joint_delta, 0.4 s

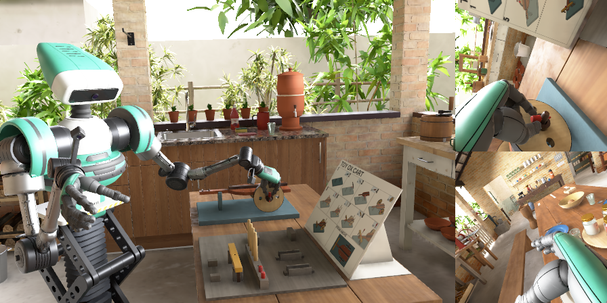R joints 16 7 9 137 -12 -75 86, 523 -327 351, 91 23 -34, 27 -96 8, 96, tips 15 -12 123, 21 106 124, 4 106 125, -13 107 122, -28 104 102. L joints 9 39 14 102 -1 -89 10, 427 575 114, -30 43 -85, -84 -54 2, 1, tips 15 -34 125, 16 -57 126, 6 -44 67, -10 -41 60, -22 -40 55. Torso joints 286. Base. Camera 1150 -837 603, -54 82 -19, 84 54 -4

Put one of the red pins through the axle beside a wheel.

L510502495488507491492499t501495499i501505499m500500500l500500500 B500500500
